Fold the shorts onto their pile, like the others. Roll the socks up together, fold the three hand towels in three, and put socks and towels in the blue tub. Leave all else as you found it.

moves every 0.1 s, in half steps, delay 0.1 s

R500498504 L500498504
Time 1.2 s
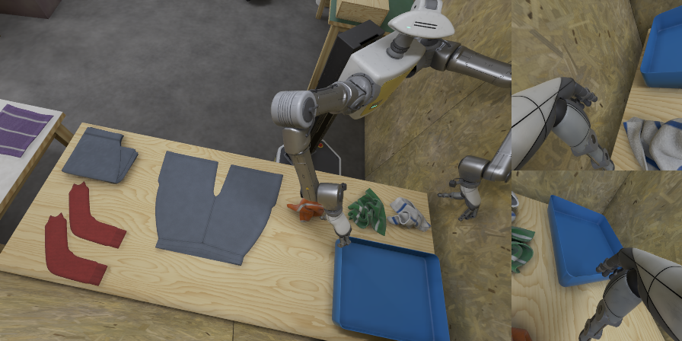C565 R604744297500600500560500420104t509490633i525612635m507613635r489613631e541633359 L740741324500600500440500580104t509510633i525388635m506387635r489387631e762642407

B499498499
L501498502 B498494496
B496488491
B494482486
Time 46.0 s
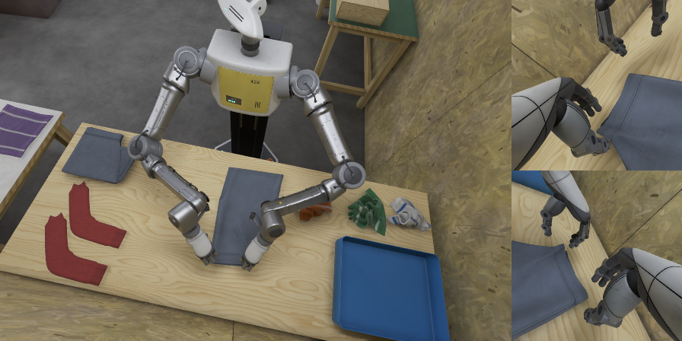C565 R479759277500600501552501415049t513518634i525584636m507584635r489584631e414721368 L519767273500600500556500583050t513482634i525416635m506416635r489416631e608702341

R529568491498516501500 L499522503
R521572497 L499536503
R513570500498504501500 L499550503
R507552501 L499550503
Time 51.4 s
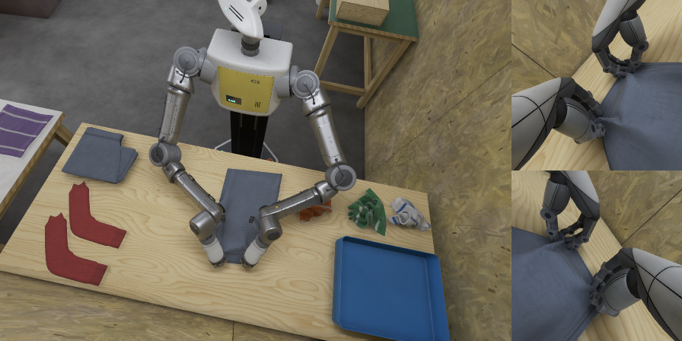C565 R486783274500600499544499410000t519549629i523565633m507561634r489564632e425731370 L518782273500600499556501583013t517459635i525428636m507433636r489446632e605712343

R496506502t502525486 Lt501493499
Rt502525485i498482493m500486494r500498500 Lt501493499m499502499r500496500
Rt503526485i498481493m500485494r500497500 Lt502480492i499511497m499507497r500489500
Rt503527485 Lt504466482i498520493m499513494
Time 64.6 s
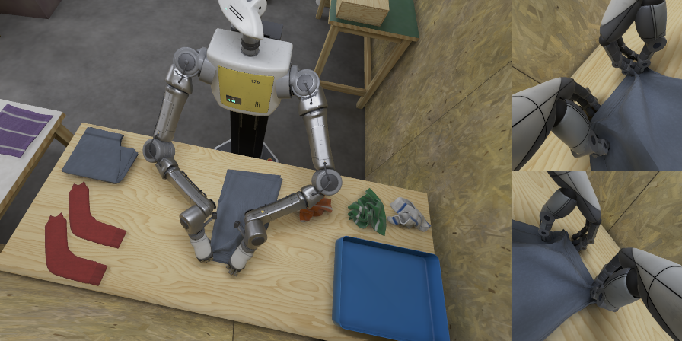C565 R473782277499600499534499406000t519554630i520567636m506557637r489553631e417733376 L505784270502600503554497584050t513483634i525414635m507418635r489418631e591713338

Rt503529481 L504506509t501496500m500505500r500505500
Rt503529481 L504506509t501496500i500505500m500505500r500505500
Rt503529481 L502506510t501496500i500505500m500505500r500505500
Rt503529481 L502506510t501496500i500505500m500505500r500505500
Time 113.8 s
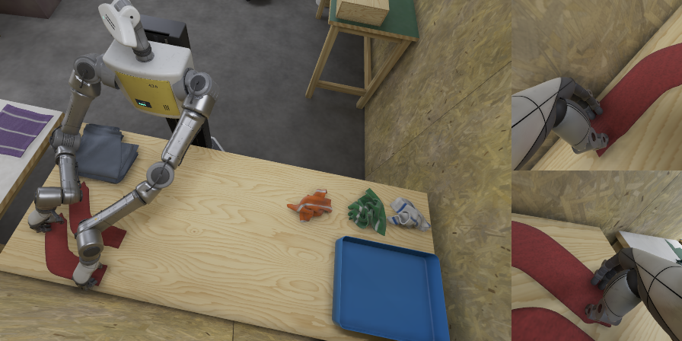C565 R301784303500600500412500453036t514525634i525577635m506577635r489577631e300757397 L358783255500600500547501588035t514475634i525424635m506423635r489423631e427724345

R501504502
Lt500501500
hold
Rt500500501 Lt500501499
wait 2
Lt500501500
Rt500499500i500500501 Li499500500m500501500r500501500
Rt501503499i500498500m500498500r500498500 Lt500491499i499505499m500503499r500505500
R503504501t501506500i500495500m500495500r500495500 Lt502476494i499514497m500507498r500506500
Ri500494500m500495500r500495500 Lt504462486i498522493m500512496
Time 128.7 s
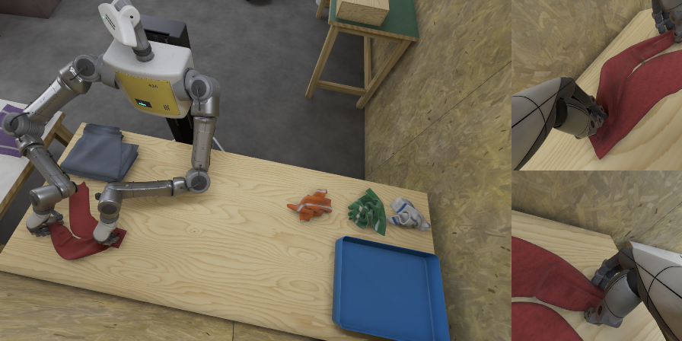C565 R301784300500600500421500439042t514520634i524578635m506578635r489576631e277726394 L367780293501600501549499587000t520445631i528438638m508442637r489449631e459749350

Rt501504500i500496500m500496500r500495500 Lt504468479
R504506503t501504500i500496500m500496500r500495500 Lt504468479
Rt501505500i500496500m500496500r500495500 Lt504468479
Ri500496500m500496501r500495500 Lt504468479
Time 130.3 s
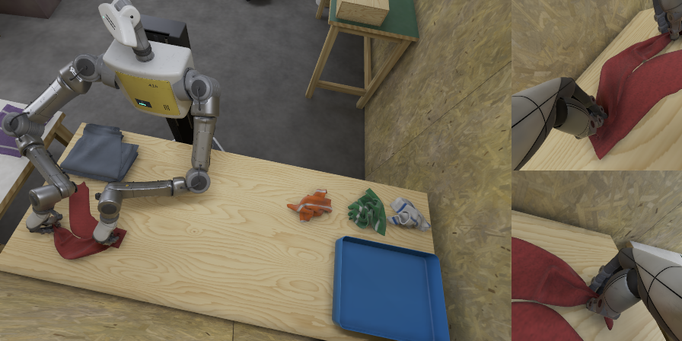C565 R301784300500600500421500439008t516534635i525558636m506558635r489551632e277726394 L367780293501600501549499587000t520445630i528438638m508442637r489449631e459749350

Rt501509499i500494499m500495500 Lt504468479
Rt502510499m500495500 Lt504468479
R501504502t502511497i499495498m500498499 Lt504469479
Rt504530489i496486494m500493496 Lt504469479
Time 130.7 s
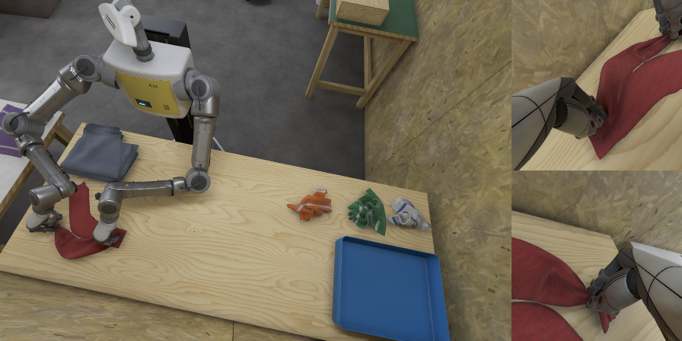C565 R301783300500600500421500439002t516536636i526554636m506555636r489551632e277726394 L367780293501600501549499587000t520445630i528438638m508442637r489449631e459749350

Rt506545478i493477489m499487493 Lt504469479
Rt508551472i492473486m499485492 Lt504468479
Rt507550472 Lt504468480
Rt508550472 Lt504469479
R504506503t508551472 Lt504469479
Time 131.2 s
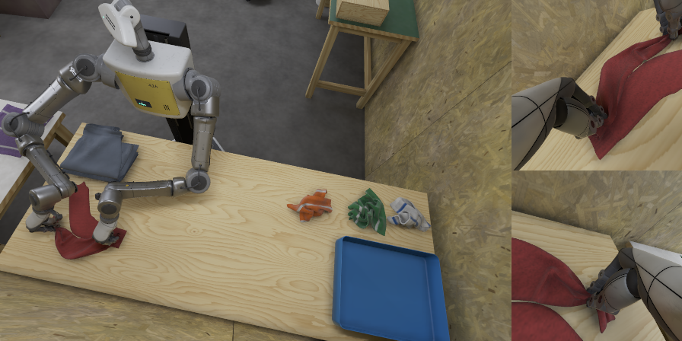C565 R301784300500600500421500439000t516537636i525552635m504555636r489551632e277726394 L367780293501600501549499587000t520445630i528438638m508442637r489449631e459749350

Rt508550472 Lt504469479
Rt508550472 Lt504469479
Rt508550472 Lt504469479
Rt508550472 Lt504469479
Rt507550472 Lt504469479
Rt507550472 Lt504469479
Rt507550472 Lt504469479
Rt507550472 Lt504469479
Rt507550472 Lt504469479
Rt507550472 Lt504469479
Rt507550472 Lt504469479
Rt507550472 Lt504469479
Rt507550472 Lt504469479
Rt507550472 Lt504469479
R502504504t507550472 Lt504469479
Rt507550472 Lt504469479
Rt507550472 Lt504469479
Rt507550472 Lt504469479
Rt507550472 Lt504469479
Rt507550472 Lt504469479
Rt507550472 Lt504469479
R502502504t507550472 Lt504469479
R499496507t507550472 Lt504469479
R496488511t507550472 Lt504469479
R494476516500502500500t507550472 Lt504469479
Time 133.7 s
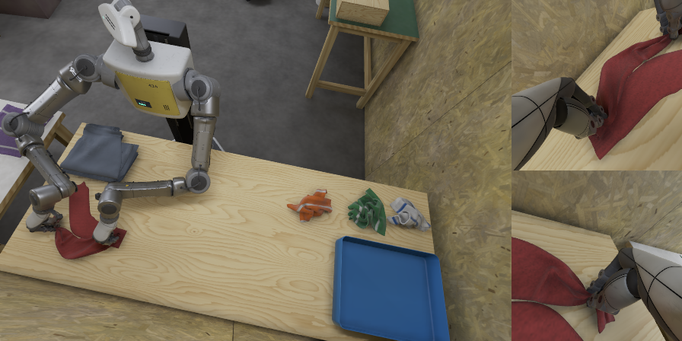C565 R301783301500600500421500439000t516537636i525553635m504555636r489551632e277726395 L367780293501600501549499587000t520445630i528438638m508442637r489449631e459749350

R493470519500504500500t507550472 Lt504469479
R493468519t507550472 Lt504469479
R492470517500502500500t507550472 L503498501t504469479
R493476514t507550472 Lt504469479
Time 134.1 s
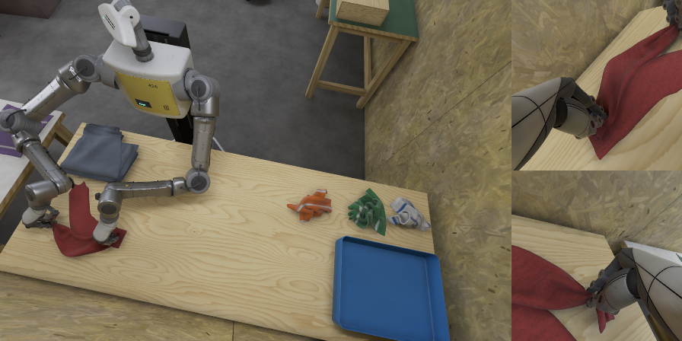C565 R299778304500600500420500440000t516537636i525553635m504555636r489551632e274724397 L367780293501600501549499587000t520445630i528438638m508442637r489449631e459749350

R498484510500502500500t507550472 Lt504469479
Rt507550472 Lt504469479
Rt507550472 Lt504469479
Rt507550472 Lt504469479
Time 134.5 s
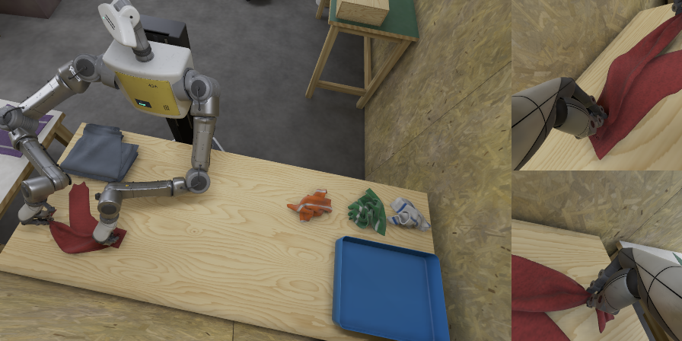C565 R298775306500600500419500441000t516537636i525553635m504555636r489551632e273722399 L367780293501600501549499587000t520445630i528438638m508442637r489449631e459749350

Rt507550472 Lt504469479
R503498507t507550472 L501496502t504469479
R504496518500504500500t507550472 L503492501t504469479
R506494532500506500500t507550472 L503486501t504469479
R511496546500508500500t507550472 L503482501498502501500t504469479
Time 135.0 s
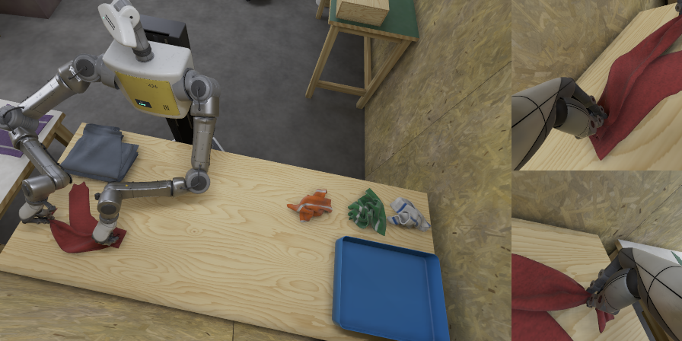C565 R298775308500600500418500442000t516537636i525553635m504555636r489551632e272722399 L367779293501600501549499587000t520445630i528438638m508442637r489449631e459749350

R515496555501510502500t507550472e489500519 L501482502t504469479
R515496559503512501500t507550472 L503486501t504469479
R516498557502512499500t507550472 L502490499501500502500t504468479
R519500555502510499500t507550472 Lt504468479
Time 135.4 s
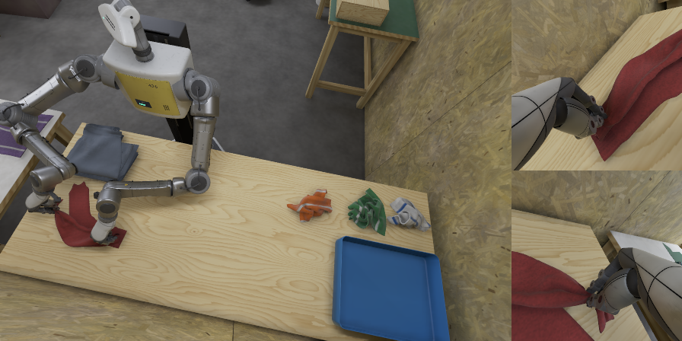C565 R301774319500600500414500448000t516537636i525553635m504555636r489551632e270723404 L367776293500600500550500587000t520445630i528438638m508442637r489449631e459748349

R522500556503510501500t507550472 Lt504469479
R527500553501510502500t507550472 L502500504t504469479
R531504552500510500500t507550472 Lt504469479
R534506548502510499500t507550472e503510501 L503502501t504468479
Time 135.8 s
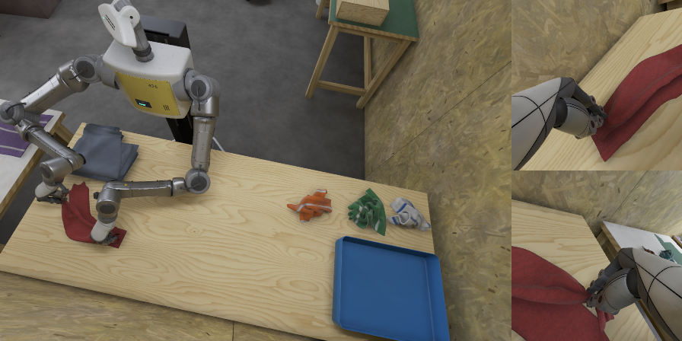C565 R305775331500600500411500455000t516538636i525553635m504555636r489551632e269725408 L367776293500600501550500587000t520445630i528438638m508442637r489449631e459748349

R533510546502510499500t507550472e501498493 L503506501t504468479e504496498
R532516545503510501500t507550472e502494490 L503514501t504469479
R528522536503510501500t507550472e504498489 L503518501t504469479
R519524522500508500500t507550472e504498489 L502524504t504469479
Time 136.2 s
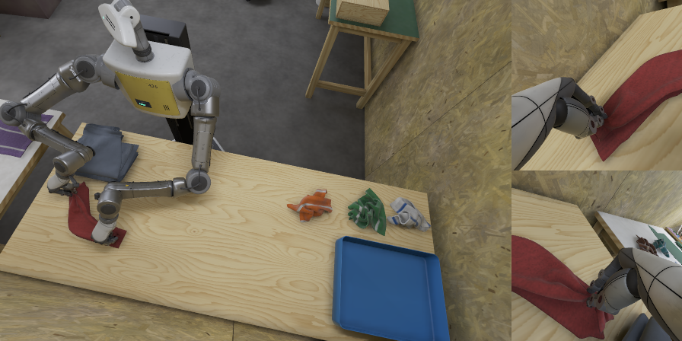C565 R312779341500600500407500462000t516538636i525553635m504555636r489551632e269726408 L367779292500600501550500587000t520445630i528438638m508442637r489449631e460748349

R510520511t507550472e503498492 L502520504t504468479
R504510505t507550472e502498495 L501510502498500501500t504468479
Rt507550472 Lt504469479
Rt507550472 Lt504469479
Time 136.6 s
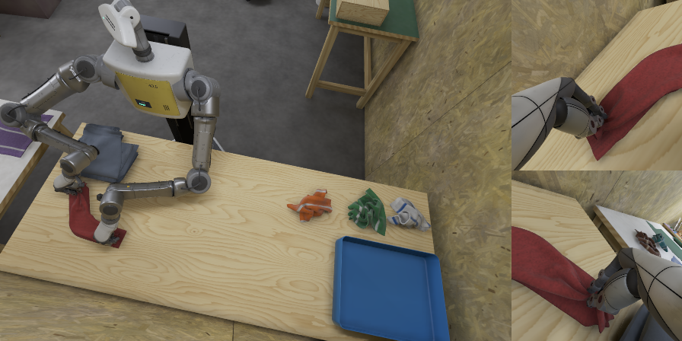C565 R313782342500600500407500464000t516538636i525553635m504555636r489551632e269726407 L367782293500600500550500587000t520445630i528438638m508442637r489449631e460750350

Rt507550472 Lt504469479
Rt507550472 Lt504468479
Rt507550472 Lt504469479
Rt507550472 L502500499t504469479
Rt507550472 L501500497t504469479
Rt507550472 Lt504469479
Rt507550472 Lt504469479
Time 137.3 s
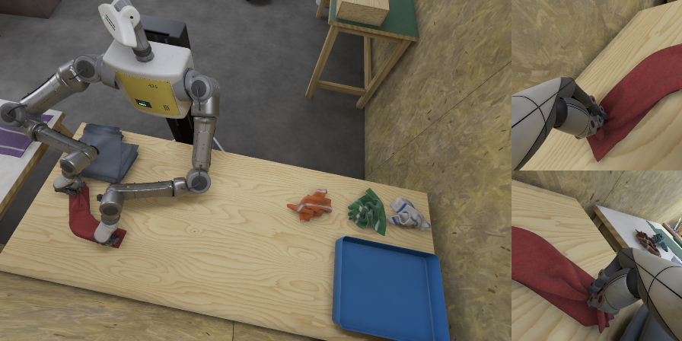C565 R313782342500600500407500464000t516538636i525553635m504555636r489551632e269726407 L367782292500600500550500587000t520445630i528438638m508442637r489449631e460749350

Rt507550472 Lt504469479
Rt507550472 Lt504469479
Rt507550472 Lt504469479
Rt507550472 Lt504469479
Rt506546476i493477488m501487493r500502500 Lt503472483i491529486m497514492r500498500
Rt502525489i498495496m502502497r500513501e501492493 Lt499493495i495512494m498501496r499487501
Rt498495498i500519501m503518500r500524501e497484493 Lt495522503i497491498m499484499r499476501
Rt497479499i499528500m504529502r499530501e498482490 L503498501500498500500t494534504i499480499m500476500r500474500
Rt496473500i499523499m503523500r500519499 Lt493539504i498480498m500478499
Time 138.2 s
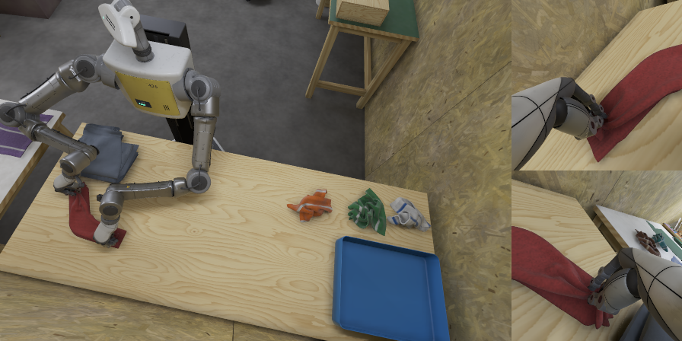C565 R313782342500600500407500464001t517542633i526559636m504560635r489562632e269724407 L367782292500600500550500587000t520446629i527437637m506439635r488437632e460749350

R504500503t497481500i499516499m501513499r500511499 L503498501500498500500t496522501i499487499m500489499r500491499
Rt499494500i500505499m500503499 L503498501500496500500t499506500i499497499m500498499
Ri500501500 Lr500499500
L501500502500498500500
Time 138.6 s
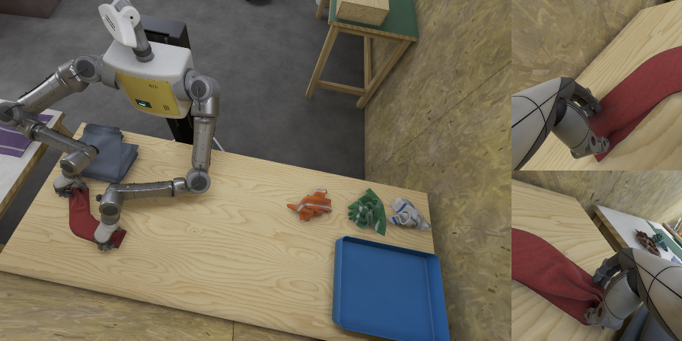C565 R313782342500600500407500464050t513517634i525584635m507583635r488583631e269723406 L367782292500600500548500588047t513482634i525418635m506418635r488419631e459750350

L501500502500498500500
L503498501t500499500
R503500501 L503498501500498500500i500499501m500499501r500501500
Lt500493499i499502500m500501500r500504500
